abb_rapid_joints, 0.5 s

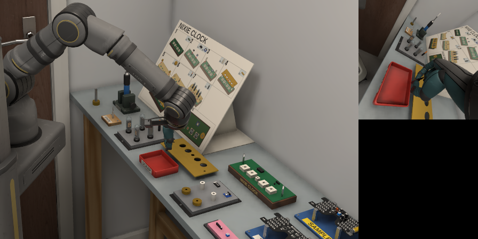R joints 93 39 6 89 34 69 -126, 164 -408 859, 0 0 -100, 94 34 0, 0, tips 15 30 90, 16 44 91, 6 37 55. Torso joints 510. Camera -1170 -741 1659, 87 20 -46, 25 -97 6
MoveAbsJ [93.0,39.2,5.6,89.2,33.8,68.7,-125.7], vmax, fine, tool0;
g_MoveTo 0.0;
Set_thumb [14.7,29.8,90.1];
Set_index [16.3,44.5,91.3];
Set_middle [5.5,36.9,55.5];
Set_torso [510.4];

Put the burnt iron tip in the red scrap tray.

MoveAbsJ [93.0,38.0,5.8,91.9,34.2,67.4,-126.3], vmax, fine, tool0;
g_MoveTo 0.3;
Set_thumb [14.6,32.2,89.2];
Set_index [16.7,41.8,89.7];
Set_middle [5.5,36.9,55.4];
